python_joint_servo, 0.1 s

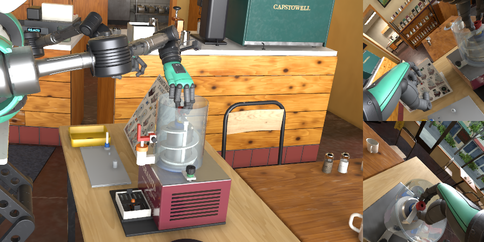R joints 102 -1 -98 54 -106 114 -51, 560 -36 344, 1 -1 -100, 18 -98 1, 24, tips 14 25 124, 24 64 126, 6 64 126, -11 43 56, -22 42 51. L joints 47 65 -32 133 50 -86 52, 453 222 360, 13 -1 -99, -99 0 -13, 30, tips 16 -16 107, 16 -78 107, 6 -43 75, -10 -40 66, -21 -39 60. Torso joints 333. Base. Camera 117 -1238 790, 32 88 -36, 95 -32 8
right.servo_j([1.780, -0.021, -1.712, 0.949, -1.852, 1.989, -0.895])
right.gripper.move(0.024)
right.move_thumb(0.014, 0.025, 0.124)
right.move_index(0.024, 0.064, 0.126)
right.move_middle(0.006, 0.064, 0.126)
right.move_ring(-0.011, 0.043, 0.056)
right.move_little(-0.022, 0.042, 0.051)
left.servo_j([0.816, 1.130, -0.556, 2.315, 0.878, -1.502, 0.899])
left.gripper.move(0.030)
left.move_thumb(0.016, -0.016, 0.107)
left.move_index(0.016, -0.078, 0.107)
left.move_middle(0.006, -0.043, 0.075)
left.move_ring(-0.010, -0.040, 0.066)
left.move_little(-0.021, -0.039, 0.060)
torso.move(0.333)
base.move(0.000, 0.000, 0.000)

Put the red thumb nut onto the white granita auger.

right.servo_j([1.864, 0.127, -1.797, 1.241, -1.847, 1.790, -1.099])
right.gripper.move(0.032)
right.move_thumb(0.014, 0.020, 0.124)
right.move_index(0.024, 0.070, 0.126)
right.move_middle(0.006, 0.071, 0.126)
right.move_ring(-0.011, 0.042, 0.057)
right.move_little(-0.021, 0.041, 0.051)
left.servo_j([0.820, 1.128, -0.562, 2.316, 0.875, -1.503, 0.902])
left.move_middle(0.007, -0.044, 0.074)
left.move_little(-0.021, -0.039, 0.059)
